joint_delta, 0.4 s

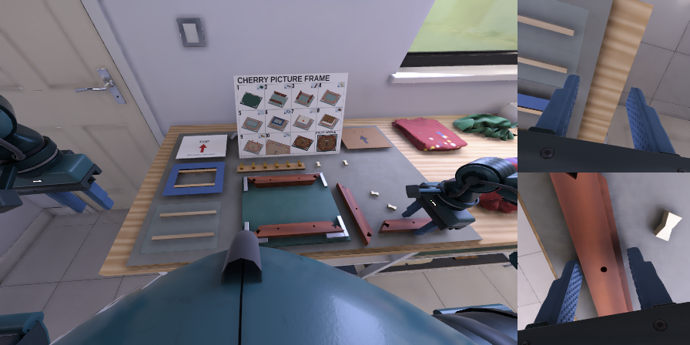R joints 75 97 -97 114 -98 69 -70, 305 -467 855, 0 0 -100, 100 -2 0, 45. L joints 100 83 -91 129 -84 96 -132, 327 333 1004, 0 0 -100, -4 100 0, 46. Torso joints 394. Base. Head -4 48. Camera 108 -5 1320, 67 -5 -74, -7 -100 0

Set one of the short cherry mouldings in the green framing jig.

R494496495495497490501455 B500500500
